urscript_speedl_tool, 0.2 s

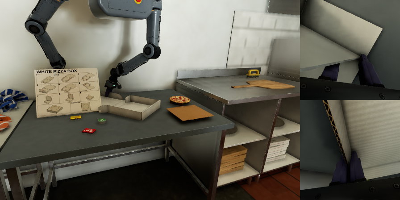R -340 441 1444, -39 91 12, -44 -7 -90, 9. L -642 429 1192, -8 94 -35, -59 23 77, 40. Base. Camera 461, 1 31 95, 100 -2 0

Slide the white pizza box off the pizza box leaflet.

speedl(in_tool([0.000, 0.000, 0.000, 0.00, 0.00, 0.00]), a=5) # right
rq_move(255) # right
speedl(in_tool([0.000, 0.000, 0.000, 0.00, 0.00, 0.00]), a=5) # left
rq_move(146) # left
set_base([0.000, 0.000, 0.00])
